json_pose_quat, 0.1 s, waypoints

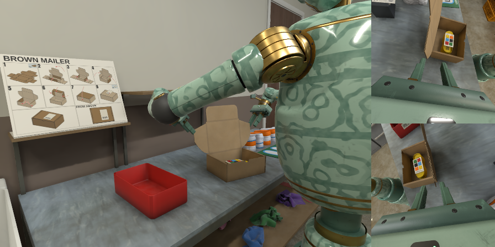R 579 -199 206, -7 67 -74, 99 -1 -11, 33. L 558 203 218, 4 -67 -74, -100 -4 -2, 39. Base. Camera -324 653 422, 89 -43 -17, -44 -90 -2
{"right": {"position": [0.579, -0.199, 0.206], "rotation": [0.288, -0.678, -0.641, -0.217], "gripper": 0.033}, "left": {"position": [0.558, 0.203, 0.218], "rotation": [0.242, 0.669, -0.650, 0.266], "gripper": 0.039}, "base": [0.000, 0.000, 0.000]}

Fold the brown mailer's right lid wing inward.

{"right": {"position": [0.576, -0.174, 0.179], "rotation": [0.293, -0.681, -0.637, -0.209], "gripper": 0.025}, "left": {"position": [0.550, 0.201, 0.217], "rotation": [0.224, 0.663, -0.657, 0.281]}, "base": [0.000, 0.000, 0.001]}
